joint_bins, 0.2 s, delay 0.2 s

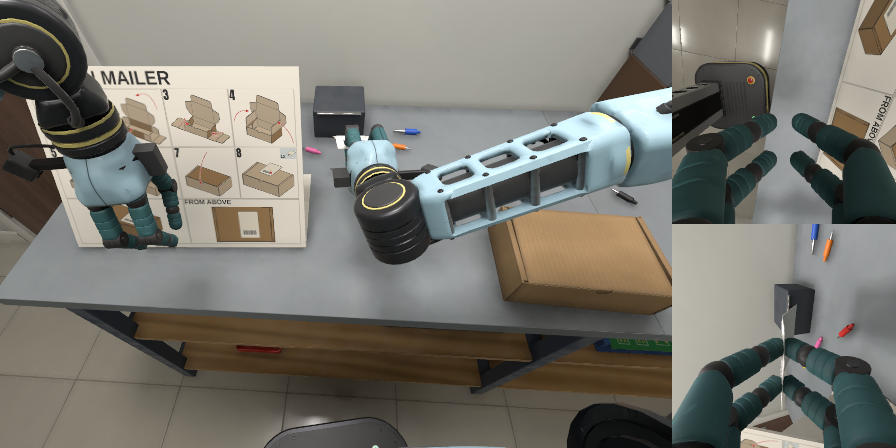R joints 104 37 -115 132 -163 88 110, 524 -100 165, 94 -3 -34, -34 1 -94, 0, tips 19 -6 130, 19 6 130, -19 4 130, -19 -8 130. L joints 113 55 -97 118 -70 96 63, 387 186 176, -7 0 -100, 100 0 -7, 11, tips 19 14 131, 19 -13 131, -19 -14 131, -19 13 131. Torso joints 633. Base. Head -7 53. Camera 127 -9 504, 59 -8 -80, -13 -99 0

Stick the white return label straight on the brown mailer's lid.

129 128 128 130 128 129 128 0 128 128 128 128 128 128 128 128 128 128 128 128 128 128 128 128 128 128 128 27 128 128 128 128 128 128 128 128 128 128 128 128 128 128 128 128 128 128
